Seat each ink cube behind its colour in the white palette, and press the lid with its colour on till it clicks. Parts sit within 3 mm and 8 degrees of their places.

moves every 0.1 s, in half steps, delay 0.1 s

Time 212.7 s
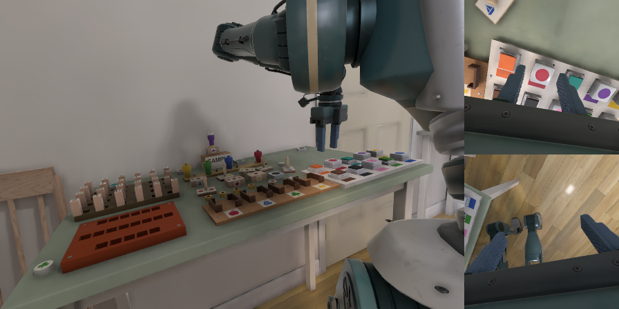C511 R676499378501600499593499463110e711463315 L565537415497600507586499551048e497455416

L443486542499464499500
L442494543499462499500
L440498542500462500500e449528471
L440500542500464500500e454526471
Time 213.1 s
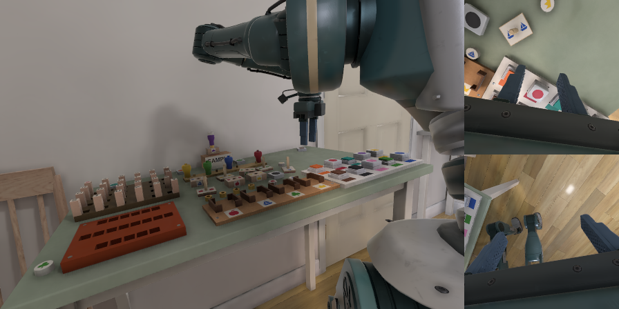C511 R676499378501600499593499463110e711463315 L553533423497600505568499573048e484457409

L442500543499464499500
L442500543499462499500
L442500543501462499500
L442500543501464499500
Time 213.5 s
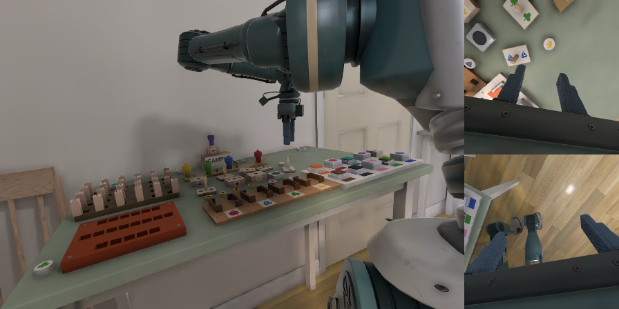C511 R676499378501600499593499463110e711463315 L540533433497600503545499589048e475462402

L442500543499464499500
L442500543499464499500
L443500542500464497500
L442500540501464499500
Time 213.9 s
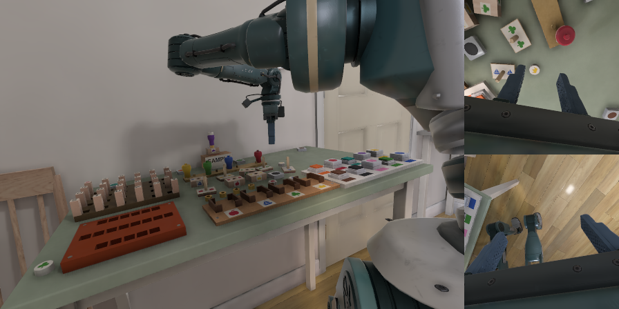C511 R676499378501600499593499463110e711463315 L527533442498600502519499598048e469466397

L440500542500464500500
L442500543499462499500
L442500543499462499500
L442500543501464499500
